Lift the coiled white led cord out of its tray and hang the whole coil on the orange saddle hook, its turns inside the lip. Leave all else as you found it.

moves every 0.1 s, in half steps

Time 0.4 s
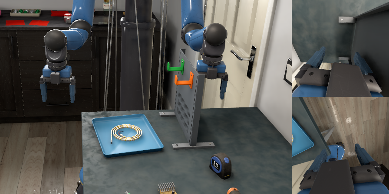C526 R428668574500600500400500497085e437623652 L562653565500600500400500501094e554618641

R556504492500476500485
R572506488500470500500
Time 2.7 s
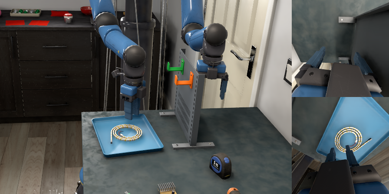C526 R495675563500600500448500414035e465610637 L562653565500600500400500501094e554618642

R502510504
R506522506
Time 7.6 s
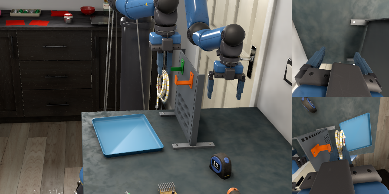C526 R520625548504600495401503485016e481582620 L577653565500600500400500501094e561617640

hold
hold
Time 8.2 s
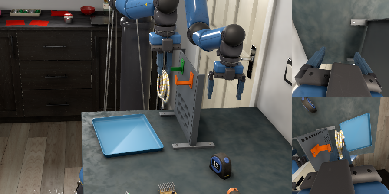C526 R520625548504600495401503485016e481582620 L577653565500600500400500501094e561617640

hold
hold
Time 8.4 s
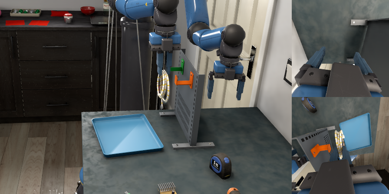C526 R520625548504600495401503485016e481582620 L577653565500600500400500501094e561617640

hold
hold
R506500502
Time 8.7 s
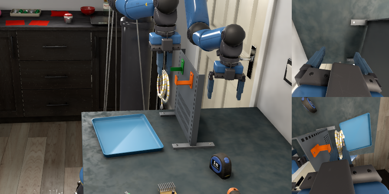C526 R520625548504600495401503485016e481582620 L577653565500600500400500501094e561617640

R512500504
R524498506
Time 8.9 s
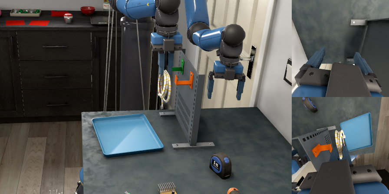C526 R522625548504600495401503485016e481581620 L577653565500600500400500501094e561617640

R536498508
R546498508
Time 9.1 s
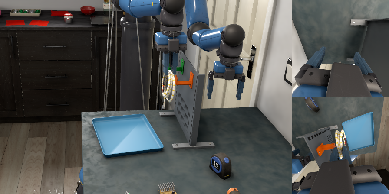C526 R526625549504600495401503485016e483579620 L577653565500600500400500501094e561617640

R550500510
R546502508
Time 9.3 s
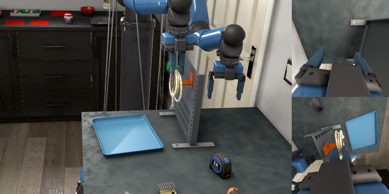C526 R531625550504600495401503485016e487576620 L577653565500600500400500501094e561617640

R540506508
R528510506500500498500
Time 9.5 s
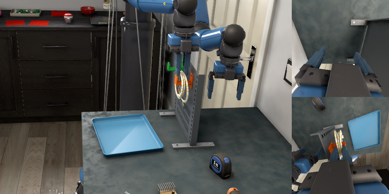C526 R536626551504600495401503485016e489572620 L577653565500600500400500501094e561617640

R516516504
R506518500
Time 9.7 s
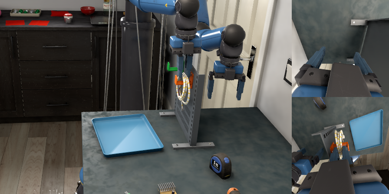C526 R537629551504600496401503485016e490571620 L577653565500600500400500501094e561617640

R502516500
R500512500
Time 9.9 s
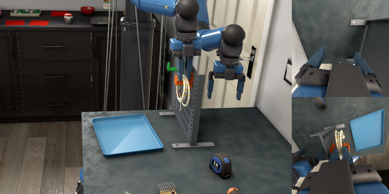C526 R537630551504600495401504485016e490570620 L577653565500600500400500501094e561617640

R500508500
hold
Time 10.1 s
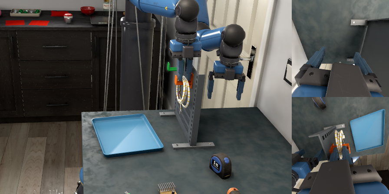C526 R538631551504600495401504485016e490570620 L577653565500600500400500501094e561617640

hold
hold
hold
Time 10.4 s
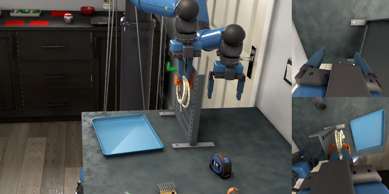C526 R538631551504600495401504485016e490570620 L577653565500600500400500501094e561617640

R500500500500500500510
R500500500500500500505
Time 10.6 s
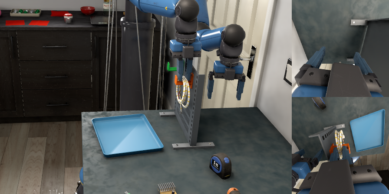C526 R538631551504600495401504485016e490570620 L577653565500600500400500501094e561617640

hold
hold
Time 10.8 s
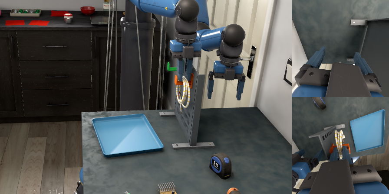C526 R538631551504600495401504485016e490570620 L577653565500600500400500501094e561617640

hold
hold
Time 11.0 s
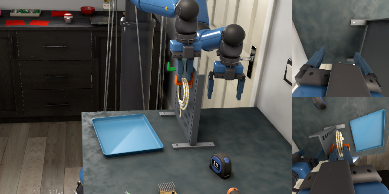C526 R538631551504600495401504485021e490570620 L577653565500600500400500501094e561617640

R498498502
R498492502
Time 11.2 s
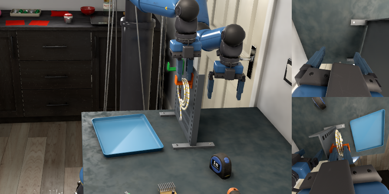C526 R538631551504600495401504485021e490570620 L577653565500600500400500501094e561617640

R500484500
R500472500
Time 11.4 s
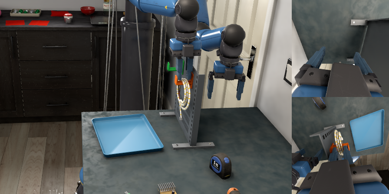C526 R537630551504600495401504485021e490570620 L577653565500600500400500501094e561617640

R498458500500500500506
R490454500500502500500
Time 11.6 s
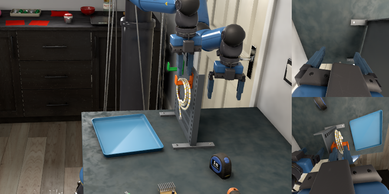C526 R537627551504600495401504485021e490570620 L577653565500600500400500501094e561617640

R480456498500504500520
R468468496500504500500
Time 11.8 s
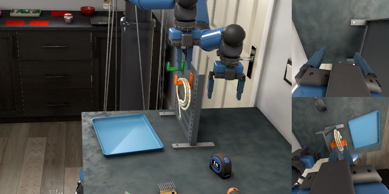C526 R536621551504600495401504486021e489571620 L577653565500600500400500501094e561617640

R458476494500506500538
R452484494500508500500
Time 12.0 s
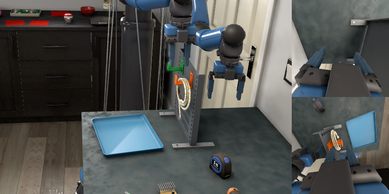C526 R531617550504600495401504488045e487574620 L577653565500600500400500501094e561617640

R448488492502508502531
R446490492502508502500
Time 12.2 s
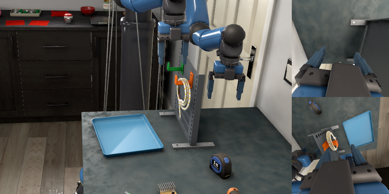C526 R525616549504600495400504491073e484577619 L577653565500600500400500501094e561617640

R446490492500510500516
R452490494500508500500
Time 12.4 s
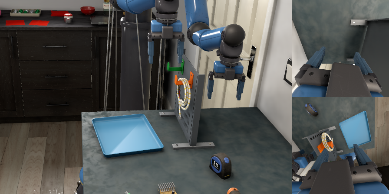C526 R519615548504600495400504495089e481579619 L577653565500600500400500501094e561617640

R460490494500506500505
R472494496500504500500
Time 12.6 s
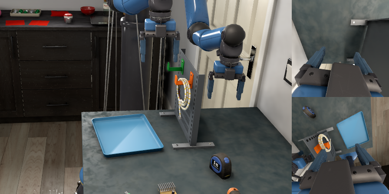C526 R516614548504600495400504497094e479581618 L577653565500600500400500501094e561617640

R482496498
R492498500500502502500
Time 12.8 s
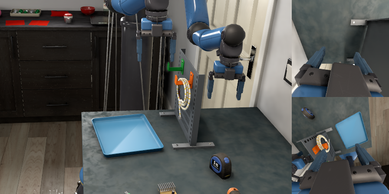C526 R512614547504600495400504498094e477582618 L577653565500600500400500501094e561617640

hold
hold
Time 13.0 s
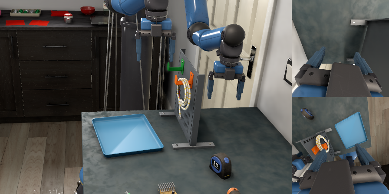C526 R512614547503600495400503499094e477582618 L577653565500600500400500501094e561617640

hold
hold
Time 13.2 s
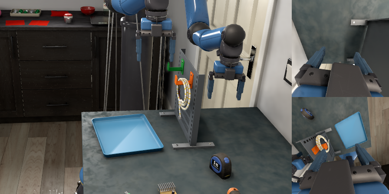C526 R512614547503600495400503499094e478582618 L577653565500600500400500501094e561617640

hold
hold
